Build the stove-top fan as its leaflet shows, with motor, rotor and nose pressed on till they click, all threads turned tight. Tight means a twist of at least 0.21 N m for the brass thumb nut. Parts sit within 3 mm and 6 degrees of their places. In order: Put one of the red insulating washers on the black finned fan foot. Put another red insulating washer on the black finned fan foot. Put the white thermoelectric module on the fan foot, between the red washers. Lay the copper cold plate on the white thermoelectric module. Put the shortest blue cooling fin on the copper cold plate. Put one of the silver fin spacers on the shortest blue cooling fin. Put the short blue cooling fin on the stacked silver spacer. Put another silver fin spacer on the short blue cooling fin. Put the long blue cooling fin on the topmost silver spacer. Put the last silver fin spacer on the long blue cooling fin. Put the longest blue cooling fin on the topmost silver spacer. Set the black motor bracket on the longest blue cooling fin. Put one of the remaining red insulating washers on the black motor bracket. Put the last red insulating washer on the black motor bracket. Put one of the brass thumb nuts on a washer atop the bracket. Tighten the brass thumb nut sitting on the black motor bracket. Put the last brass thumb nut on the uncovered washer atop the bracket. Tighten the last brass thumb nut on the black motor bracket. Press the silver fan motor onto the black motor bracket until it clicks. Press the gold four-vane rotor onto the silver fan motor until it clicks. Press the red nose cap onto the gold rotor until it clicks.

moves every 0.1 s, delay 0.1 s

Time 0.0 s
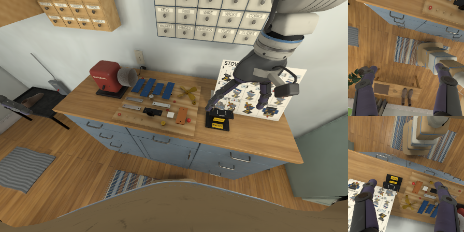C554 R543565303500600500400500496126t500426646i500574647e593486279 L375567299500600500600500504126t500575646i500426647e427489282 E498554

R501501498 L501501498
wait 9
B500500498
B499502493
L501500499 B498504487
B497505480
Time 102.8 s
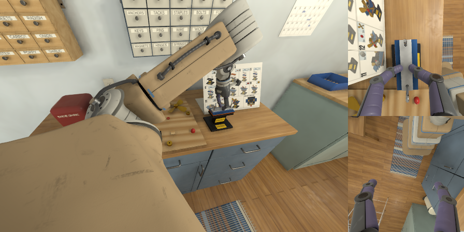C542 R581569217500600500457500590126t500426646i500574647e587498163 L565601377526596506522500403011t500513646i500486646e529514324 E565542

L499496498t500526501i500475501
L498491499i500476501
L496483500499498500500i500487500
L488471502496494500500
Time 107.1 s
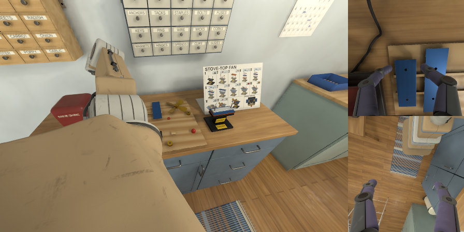C542 R582569217500600500457500590126t500426646i500574647e588498163 L408621409498599510598500520063t500540646i500461647e441534358 E565542

L500507496e502507503
L500513494e503508503
L500513495500500501500e503506501
L500509497
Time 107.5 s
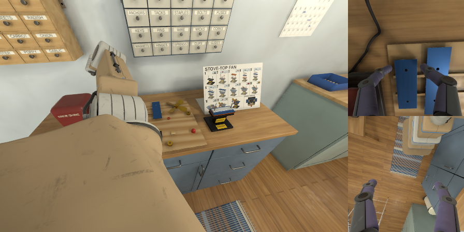C542 R582569217500600500457500590126t500426646i500574647e588498163 L408623408498599510598500519063t500540646i500461647e442536359 E565542

L500505498
hold
hold
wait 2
Lt500495500i500505500
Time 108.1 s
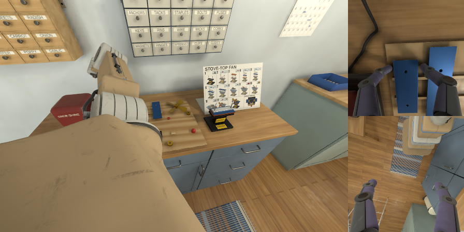C542 R582569217500600500457500590126t500426646i500574647e588498163 L408626408498599510598500519063t500540646i500461647e442537359 E565542

hold
L500501498t500495500i500505500
Lt500495500i500505500
Lt500498500i500501500
Lt500491498i500513498
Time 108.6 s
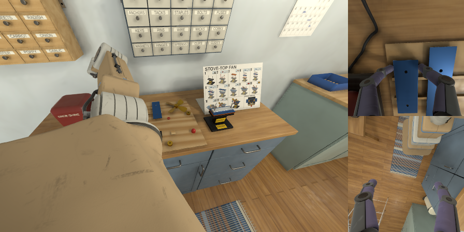C542 R582569217500600500457500590126t500426646i500574647e588498163 L408626408498599510598500519052t500534646i500465647e442537359 E565542

Lt500482495i500527493
Lt500475492i500537487
hold
Lt500474492i500537487
hold
Lt500475492
L500498499
L500495499
L500493498
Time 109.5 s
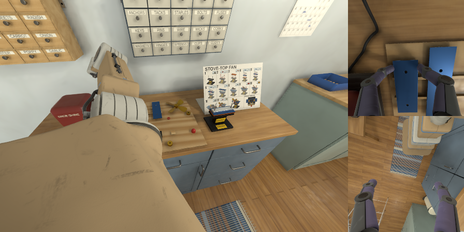C542 R582569217500600500457500590126t500426646i500574647e588498163 L408626408497599510598501520049t500532646i500466646e442537359 E565542

L500493498
L500495498
hold
hold
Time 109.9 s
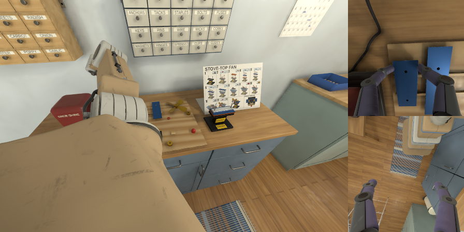C542 R582569217500600500457500590126t500426646i500574647e588498163 L408623408497599510598501519049t500532646i500466646e443536359 E565542

hold
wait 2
L499502505504500500500
L498504512508500501500
L497506516510500501500
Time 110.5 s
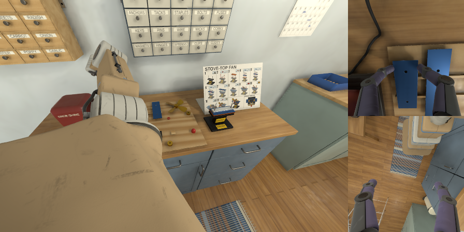C542 R582569217500600500457500590126t500426646i500574647e588498163 L407624410497599514598500520049t500532646i500466646e443536359 E565542

L496506519511500502500
L496505520511500502500
L496504519511500502500
L496503518510500502500
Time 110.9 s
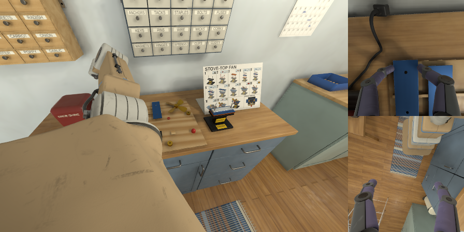C542 R582569217500600500457500590126t500426646i500574647e588498163 L406626418495596527598500520049t500532646i500466646e443538359 E565542

L496504514508500502500
L497506509506500501500
L499506504
L500504501502500500500
